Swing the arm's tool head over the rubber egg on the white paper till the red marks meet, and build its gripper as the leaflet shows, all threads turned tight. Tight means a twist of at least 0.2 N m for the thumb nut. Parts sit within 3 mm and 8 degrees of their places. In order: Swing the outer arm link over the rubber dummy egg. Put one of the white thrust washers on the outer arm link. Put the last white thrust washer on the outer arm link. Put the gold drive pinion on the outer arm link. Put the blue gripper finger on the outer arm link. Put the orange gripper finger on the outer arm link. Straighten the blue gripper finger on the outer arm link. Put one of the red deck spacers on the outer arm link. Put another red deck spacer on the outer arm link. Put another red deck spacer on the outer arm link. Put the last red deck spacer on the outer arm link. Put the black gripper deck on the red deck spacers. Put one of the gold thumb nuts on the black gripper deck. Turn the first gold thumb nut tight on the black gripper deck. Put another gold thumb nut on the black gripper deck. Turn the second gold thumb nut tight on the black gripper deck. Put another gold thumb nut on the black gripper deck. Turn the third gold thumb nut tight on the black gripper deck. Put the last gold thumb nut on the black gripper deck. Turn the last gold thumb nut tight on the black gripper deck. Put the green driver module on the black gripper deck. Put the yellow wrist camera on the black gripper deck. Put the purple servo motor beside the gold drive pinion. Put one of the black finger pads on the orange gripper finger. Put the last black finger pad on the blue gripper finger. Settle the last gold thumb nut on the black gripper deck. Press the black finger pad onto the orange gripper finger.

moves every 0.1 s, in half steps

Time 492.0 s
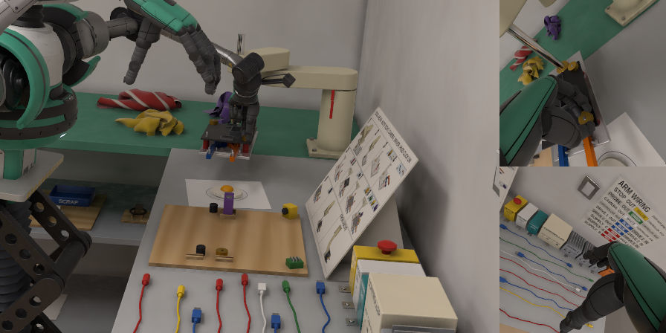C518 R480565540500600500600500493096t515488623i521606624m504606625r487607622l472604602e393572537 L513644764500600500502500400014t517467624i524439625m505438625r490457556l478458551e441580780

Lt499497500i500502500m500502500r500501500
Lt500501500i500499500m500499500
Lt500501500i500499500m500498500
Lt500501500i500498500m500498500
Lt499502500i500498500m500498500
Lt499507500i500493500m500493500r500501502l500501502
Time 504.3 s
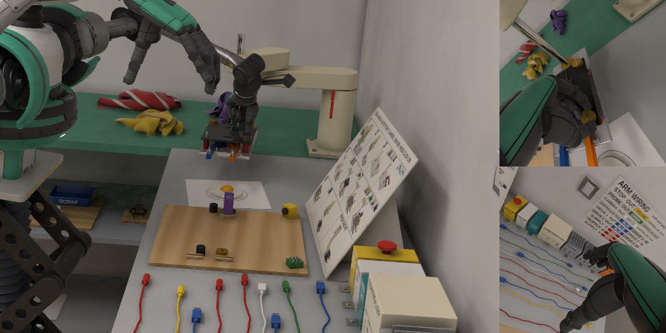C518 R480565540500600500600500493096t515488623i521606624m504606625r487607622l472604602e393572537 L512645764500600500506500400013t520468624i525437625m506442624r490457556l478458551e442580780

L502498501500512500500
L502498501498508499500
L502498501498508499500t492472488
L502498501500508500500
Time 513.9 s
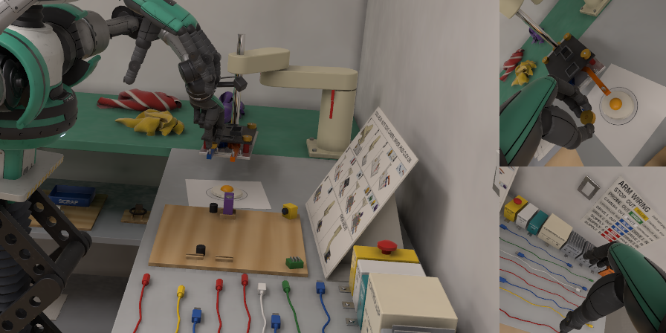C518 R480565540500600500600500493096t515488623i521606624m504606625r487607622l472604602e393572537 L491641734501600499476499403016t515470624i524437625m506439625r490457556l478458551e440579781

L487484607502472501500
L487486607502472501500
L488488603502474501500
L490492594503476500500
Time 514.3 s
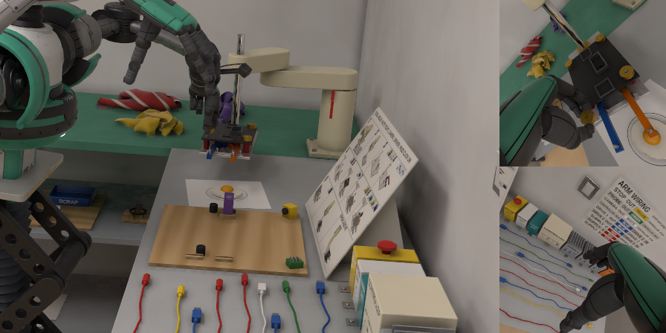C518 R480565540500600500600500493096t515488623i521606624m504606625r487607622l472604602e393572537 L488638756500600499495499400016t515470624i524437625m506439625r490457556l478458551e424583789

L494504566501484498500
L496516536501492498500
L498514514t501490498m501503499
Lt501492498i499506498
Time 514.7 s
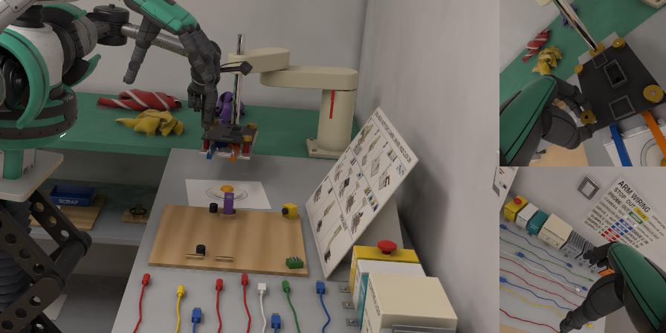C518 R480565540500600500600500493096t515488623i521606624m504606625r487607622l472604602e393572537 L487640766501600499503499400016t515470624i524437625m506439625r490457556l478458551e418586791

hold
Lt501491498
hold
L498502499
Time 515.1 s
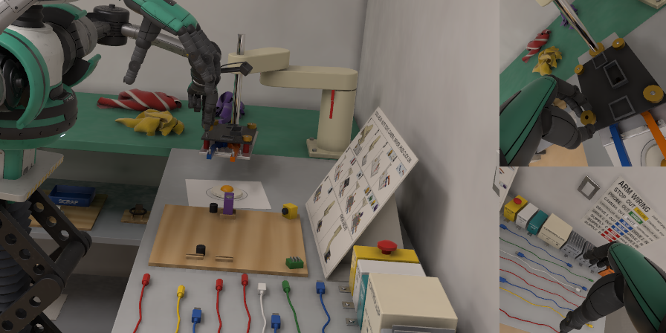C518 R480565540500600500600500493096t515488623i521606624m504606625r487607622l472604602e393572537 L487640766501600500503500400017t515471624i524438625m507439625r490457556l478458551e419586791

L498504499502498501500
L498504499
L500504500
L500506500
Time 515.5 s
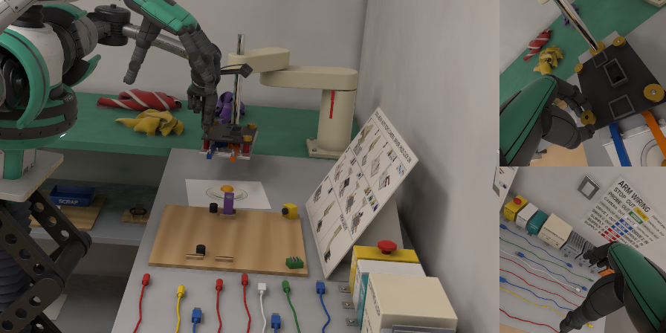C518 R480565540500600500600500493096t515488623i521606624m504606625r487607622l472604602e393572537 L487641766500600500504500400017t515471624i524438625m507439625r490457556l478458551e419586790

L500506500
L500506500
L500506500
L500506500
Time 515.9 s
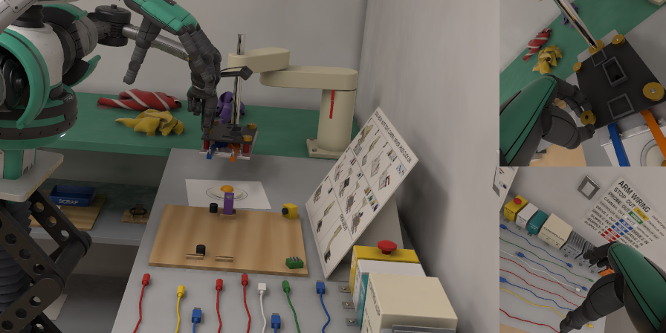C518 R480565540500600500600500493096t515488623i521606624m504606625r487607622l472604602e393572537 L487643766500600500504500400017t515471624i524438625m507439625r490457556l478458551e419586790

L500506500
L500504500
L500504500
hold
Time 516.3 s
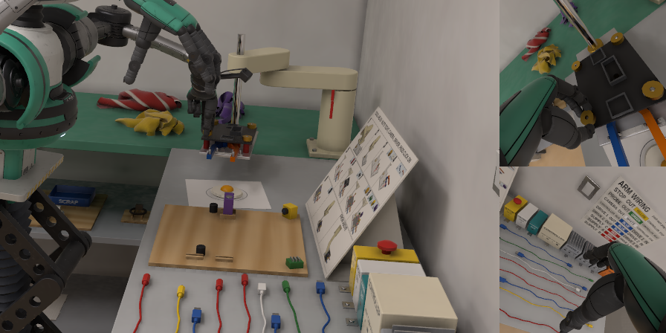C518 R480565540500600500600500493096t515488623i521606624m504606625r487607622l472604602e393572537 L487644766500600500504500400017t515471624i524438625m507439625r490457556l478458551e419586790

L500502500t502489497m499503499
hold
hold
L500502500500526500500t502489497i498507498
L499502502500552500500t502488497i498508498m500504499
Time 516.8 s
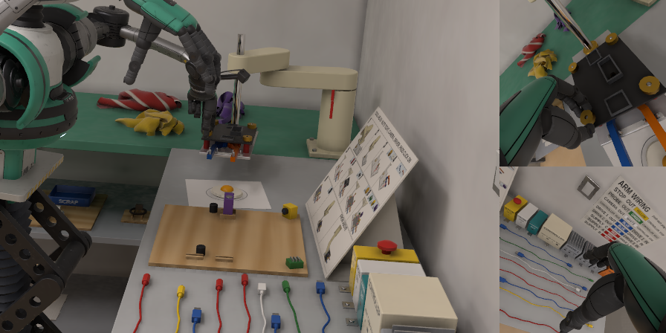C518 R480565540500600500600500493096t515488623i521606624m504606625r487607622l472604602e393572537 L487644766500600500492500400017t516470624i524437625m506439625r490457556l478458551e418587791

L499502502500570500500t502487497
L499502502500580500500e413532507
L499502502500586500500
L500502500500588500500
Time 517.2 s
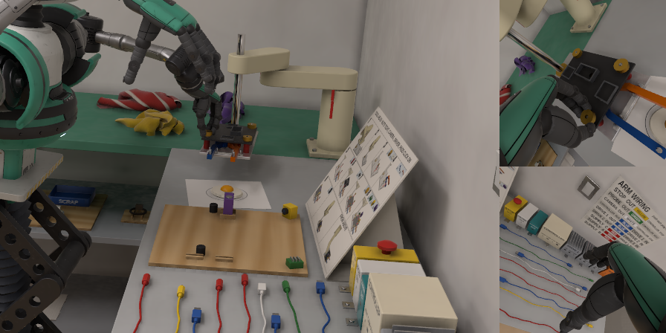C518 R480565540500600500600500493096t515488623i521606624m504606625r487607622l472604602e393572537 L487644767500600500439500421016t517469624i523437626m506440625r490457556l478458551e401593793

L500502500500588500500e404538489
L500502500498588499500t499488496i499510497
L500502500498586499500
L499502502500584500500e451510487
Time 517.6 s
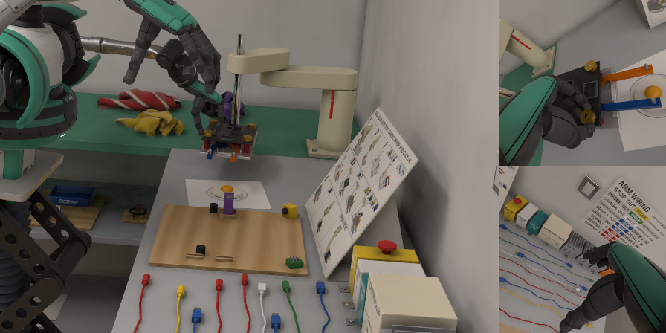C518 R480565540500600500600500493096t515488623i521606624m504606625r487607622l472604602e393572537 L487644767500600501404500472016t516469624i524437626m506439625r490457556l478458551e384598790

L499500502500578500500
L500500500498564499500t500492498i499507498e484508494
L500502500498538499500t500497499i500502499m500501499
Lt501500500i500499500m500499500
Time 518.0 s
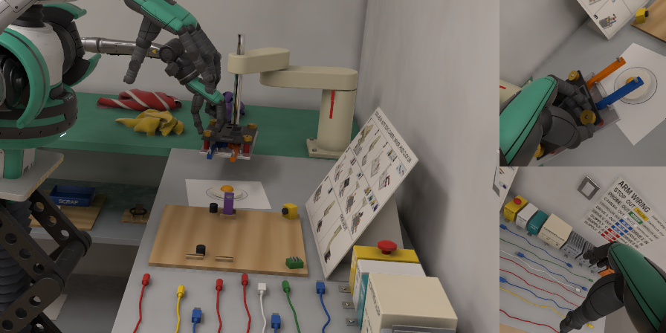C518 R480564540500600500600500493096t515488623i521606624m504606625r487607622l472604602e393571537 L487644767500600501400500509017t516470624i524436626m506439625r490457556l478458551e380599789

L497500500t500501500i500498500m500498500
Lt500502500i500498500m500498500
Lt500503500i500498500m500498500
Lt500506500i500495500m500493500r500501501l500501501
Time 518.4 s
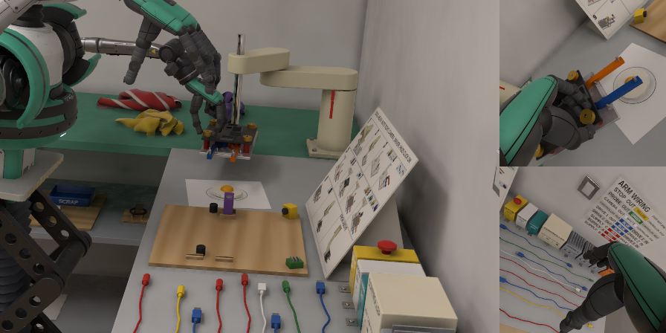C518 R480565540500600500600500493096t515488623i521606624m504606625r487607622l472604602e393572537 L487644767500600500400500510023t516472624i524433626m506436625r490457556l478458551e380599789

L500500500m500492500r500500503l500500503
Lt499504500m500494500r500501504l500502505
Lm500498500r500503504l500501503
L500500500500496500500r500502506l501502505
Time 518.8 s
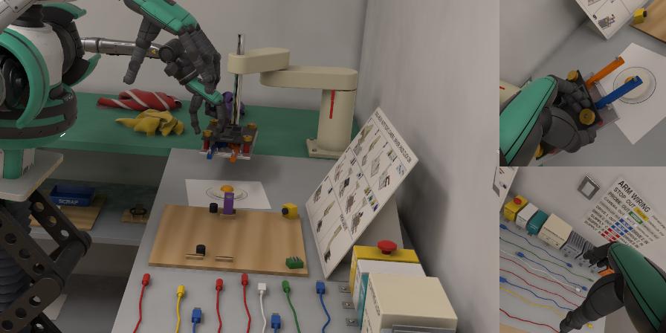C518 R480565540500600500600500493096t515488623i521606624m504606625r487607622l472604602e393572537 L487644767500600500400500509033t515477624i524429626m506429626r490459561l478460555e380599789

L498500499500468500500
L498500499500436500500r500500504l501501503e510496503
L498498499500410500500l500500502
L500498497500398500500e564486515
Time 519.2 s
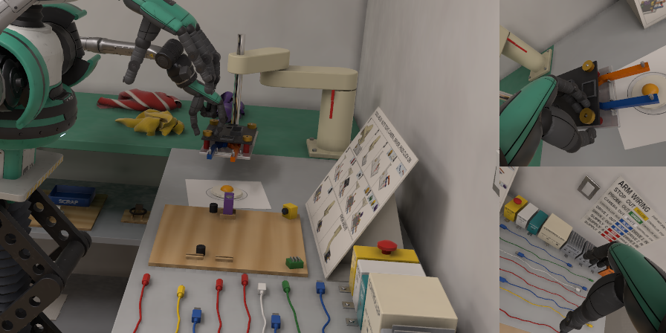C518 R480565540500600500600500493096t515488623i521606624m504606625r487607622l472604602e393572537 L486645767500600500408500460033t515477624i524429626m506429625r490460565l478461559e383598790

L501500498500390500500r500500501
L503500500502386501500
L501500498502386501500
L501500498502386501500
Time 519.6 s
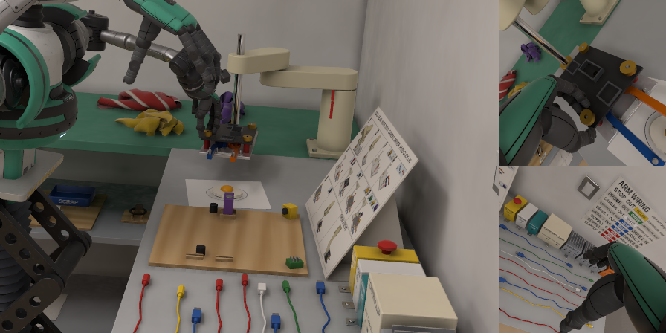C518 R480565540500600500600500493096t515488623i521606624m504606625r487607622l472604602e393572537 L487645766501600499466499406033t515477624i524429626m506429625r490460566l478461560e404591793

L500498500503386503500
L500498500503386503500e609462475
L501498498500396503500
L501498498500412503500e561476478
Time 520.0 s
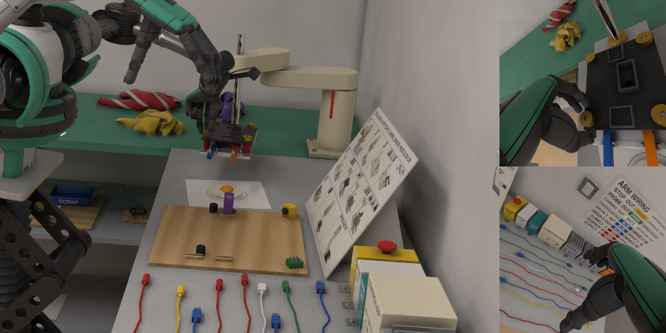C518 R480565540500600500600500493096t515488623i521606624m504606625r487607622l472604602e393571537 L487645766501600500543500409033t515477624i524429626m506429625r490460566l478461560e426584788

L498500499500446503500
hold
hold
hold
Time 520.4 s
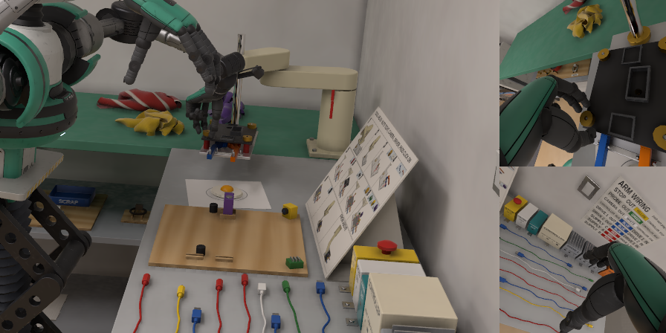C518 R480565540500600500600500493096t515488623i521606624m504606625r487607622l472604602e393572537 L487644766500600501556500417033t515477624i524429626m506429625r490460566l478461560e430582786

L503498500t500496501i499507500m500505500
L504498501
L504498501t500495500i500507500m500505500
Li500502499
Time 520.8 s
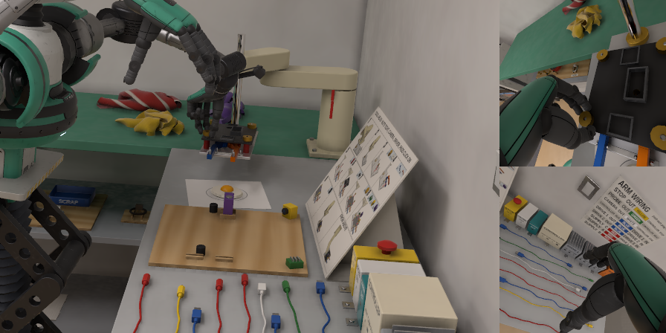C518 R480565540500600500600500493096t515488623i521606624m504606625r487607622l472604602e393571537 L487644766500600500556500417022t515473625i524436626m506434626r490460566l478461560e431582786

Lt500492498i500505499m500504499r500500499l501500499
L498500499500504500500t501485496i499508498m500507498r500500497l501500497
L500500500500526500500t502478493i498511497m500510496
L499500502500552500500t502481494m500508497r500500497
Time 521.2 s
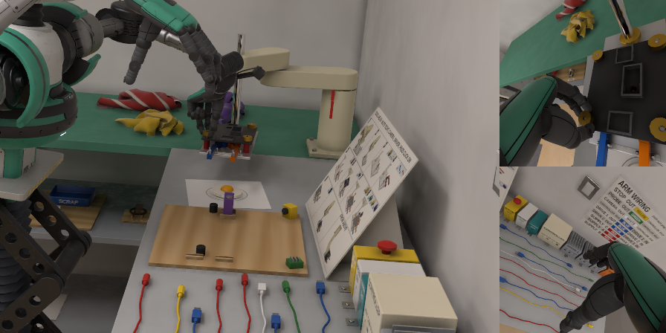C518 R480565540500600500600500493096t515488623i521606624m504606625r487607622l472604602e393571537 L488644766500600500545500411016t515469624i524438625m506438625r490460563l479461557e430582787

L499498502500572500500t501483495m500507497r500500497l501500497
L499498502500584500500t501485496i499509497m500505498
L500498500498590499500t500487496i499508497m500504498r500500497
L500498500498590499500t500489497i499506498m500503499r500500497l500500498
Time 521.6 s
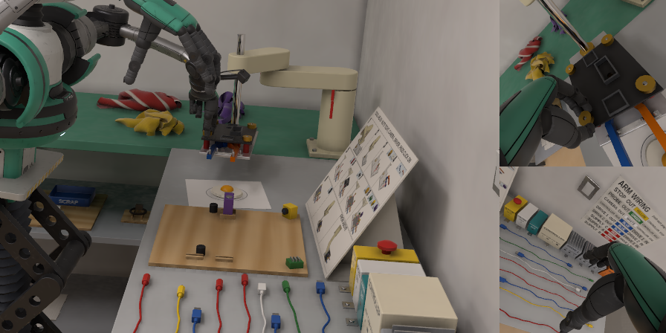C518 R480565540500600500600500493096t515488623i521606624m504606625r487607622l472604602e393571537 L487644766500600500485500401016t516470624i524439625m506438625r490460560l479461555e418586791

L500498500500590500500t499490497m500502499l500500498e404544510
L500498500501590498500t499491498i499505499r500499498l500500498
L501498498498592499500t499492498r500499498l500499498
L500498500498592499500i499505499
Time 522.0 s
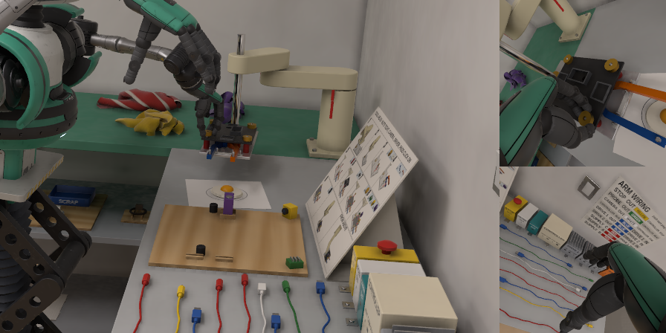C518 R480564540500600500600500494096t515488623i521606624m504606625r487607622l472604602e393572537 L487644766499600500427499431017t515470624i524438626m506437625r491460557l479460552e397595792

L500498500498590499500t500493498m500502499r499499499e410536486
L500498500500588497500i499504499r499498500l500499500
L500498500500580497500t499494499m501501500
L502498501498566499500t499496499i500503499m500501500e471512491
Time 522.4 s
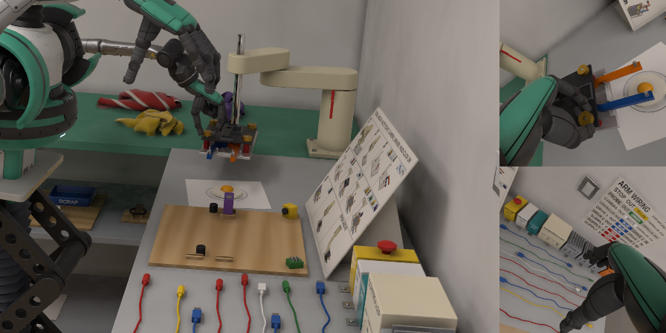C518 R480565540500600500600500493096t515488623i521606624m504606625r487607622l472604602e393572537 L487644766500600501401500485018t515470624i524438626m506437625r490458557l478459552e383600789

L502498501498542499500t500498500i500501500m500501500r500501500
L502498501498518499500t500500499i500499500m499500500l500501500
L500496500t500501500i500498500m500498500
L500496500499492502500t500501500i500498500m500497500
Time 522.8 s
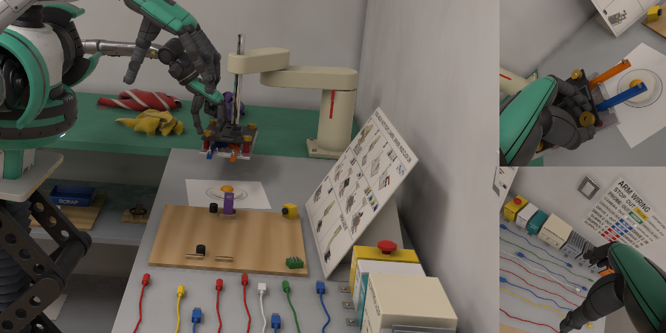C518 R480565540500600500600500493096t515488623i521606624m504606625r487607622l472604602e393572537 L487644766500600501400500498021t516472624i524437626m505436625r490459557l478460552e381601789

L500498500499466502500t500502500i500497500m500497500
L500500500500436500500t500505500i500493500m500494500r500500501l501500501
L501500498500412500500r500500502l501502502e546488513
L501498498500400500500r500501506l501501505
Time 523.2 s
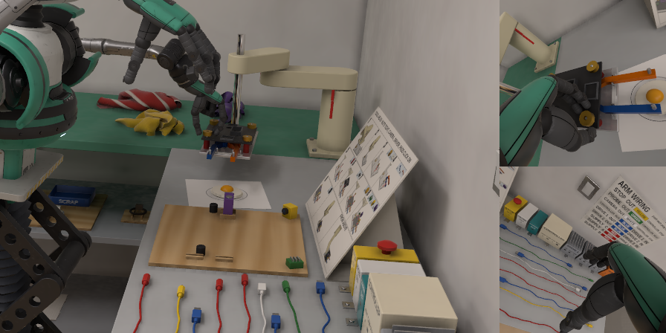C518 R480564540500600500600500493096t515488623i521606624m504606625r487607622l472604602e393572537 L487644766500600500413499450031t515477625i524430626m506430625r490459559l479461553e386599790

L503498500501394498500m501499500
L500500500500392500500r500500503l500500503
L500500500502392501500r500500502l500500502
L500500500502392501500r500500502
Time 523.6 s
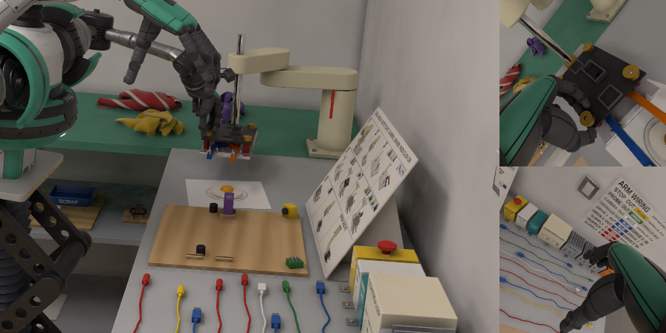C518 R480565540500600500600500493096t515488623i521606624m504606625r487607622l472604602e393572537 L487644766501600499473500404033t515477625i524429626m506430625r490460563l478461557e408590792

L502500501502392501500l501500502
L499500502500394503500t500497500i500504500m500502500r500500502e596460474
L500498500500404503500t500494500i500507500m500505500
L500498500500420503500l500500501
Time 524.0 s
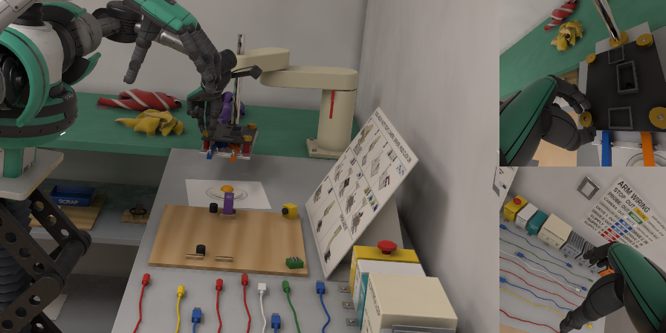C518 R480565540500600500600500493096t515488623i521606624m504606625r487607622l472604602e393571537 L488644766501600500544500410025t516474625i524434626m507433625r490460566l479461559e427582788

L498502499500452503500t499495500i500505499m500505500
L500502500t500498499m500501500
Lt500489497i499507498m500504498r500500498l500499499
L499500502500504500500t502482494i498510497m499508497r500500497l501500497
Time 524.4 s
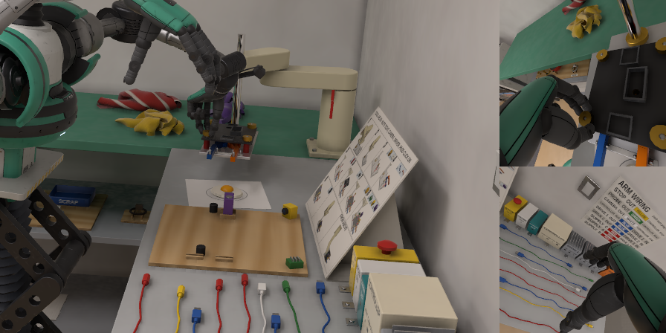C518 R480565540500600500600500493096t515488623i521606624m504606625r487607622l472604602e393571537 L488644766500600500556500417018t515470624i524439625m507436624r490460565l479461559e431582786

L499500502500526500500t501486496i499508498m499506498
L498500499500552500500t501486496i499507498r500500497l501499497
L498498499500574500500t501486496m500505498r500500497l501499497
L497498500499586502500t501484496i498508498m500506498
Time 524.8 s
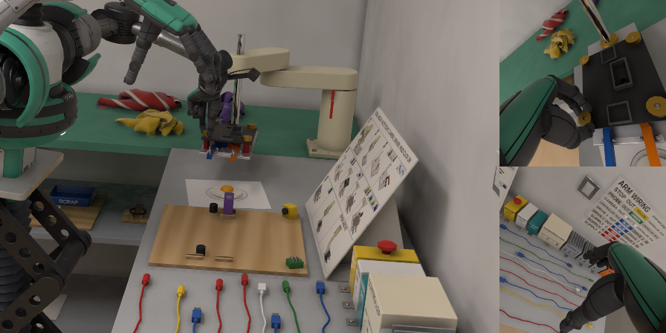C518 R480565540500600500600500493096t515488623i521606624m504606625r487607622l472604602e393571537 L488644766500600500518500402016t516469624i524439625m506437624r490460561l479460555e425583788

L497500500500590500500t500484495r500500497l500500498
L500500500500590500500l500500498e412536520
L500498500500590500500t499487496i499507498m500505498r500499497l500500498e402546513
L500498500498592499500t499490497i499506498m500504499l500499498
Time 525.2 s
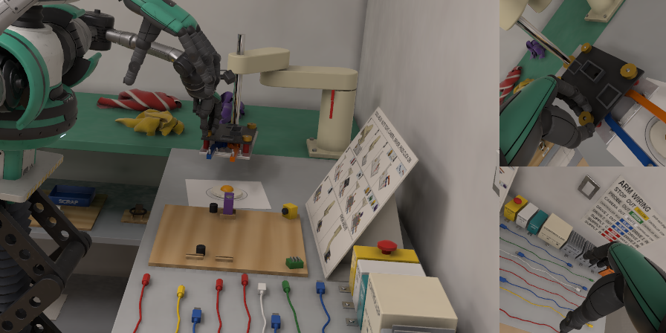C518 R480565540500600500600500494096t515488623i521606624m504606625r487607622l472604602e393572537 L487644766499600500454500411016t516469624i523439625m506437625r490460558l479460553e408590792

L500498500498592499500t499491497m500503499e395548497
L499498502501592498500t499492498i500505499r499499499l500499499
L500500500500590497500t499492498i500504499m500502499l500499499e411536484
L500500500498588499500t499492498r500499499
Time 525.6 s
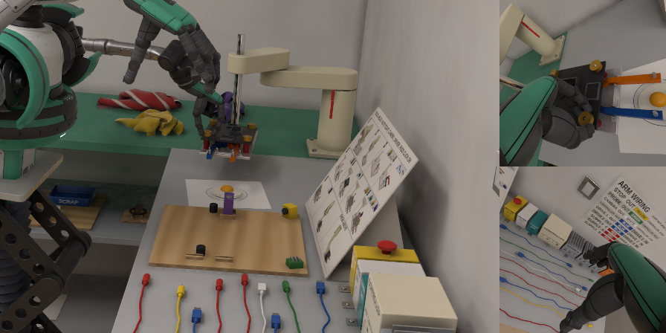C518 R480565540500600500600500493096t515488623i521606624m504606625r487607622l472604602e393572537 L487644766499600500409500458017t515470624i524439625m506437625r490459557l478459551e388599791

L502498501498580499500t499493498r500499499e449522485
L500498503498568499500t500495499i499503499
L502498501498542499500t500498500i500501500m500501500
L502498501498518499500t500501500i500499500m500499500r500501501
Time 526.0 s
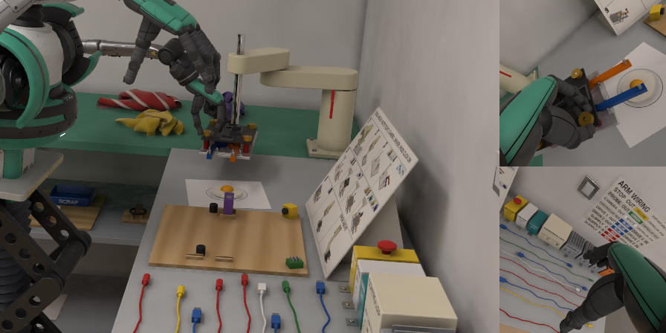C518 R480565540500600500600500493096t515488623i521606624m504606625r487607622l472604602e393572537 L487644766500600500400500497018t515471625i524439626m506437625r490458556l478458551e381601789

L502496501i500499500m500498500
L502496501500492500500t499501500i500498500m500497500
L500498500500466500500t500502500i500497500m500497500
L500498500500438500500t500505500i500492500m500494500r500500501l500501501e522500505
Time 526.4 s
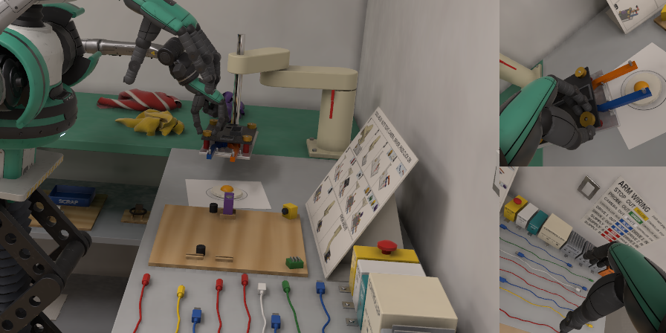C518 R480565540500600500600500493096t515488623i521606624m504606625r487607622l472604602e393572537 L487644766500600500402500482023t515473625i524436626m506434625r490459557l478458551e382600789

L500500500500414500500i500492500m500496501r500502503
L501500498500400500500t500503500r500501506l500502505
L501500498500394500500r500500504l501501504
L500500500502392501500r500500503l501502504
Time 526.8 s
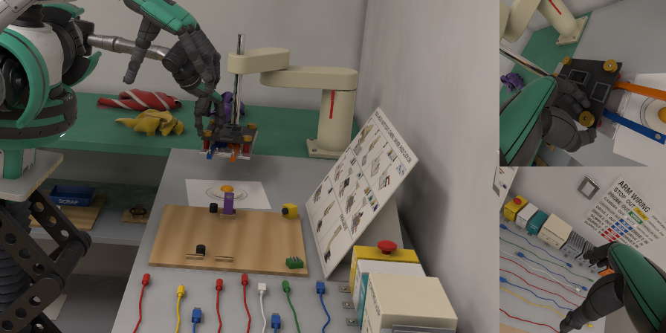C518 R480565540500600500600500493096t515488623i521606624m504606625r487607622l472604602e393572537 L487644766500600499438499421033t515477625i524429626m506430626r490460562l478460556e395595792

L502500501502392501500r500500502l501501503
L500500500502392501500r500500502
L500498500503392503500r500500502
Re500502500 L500498500502394504500r500500502l500500501e597458473
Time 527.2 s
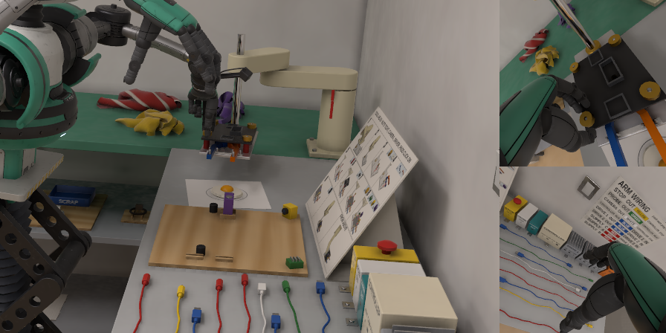C518 R480565540500600500600500493096t515488623i521606624m504606625r487607622l472604602e393572537 L487644766501600500512500401033t515477625i524429626m506430626r490460565l479461558e419586790

L500500500500404503500l500500501
L500498500502420501500
L497500500500452503500l500499501
hold
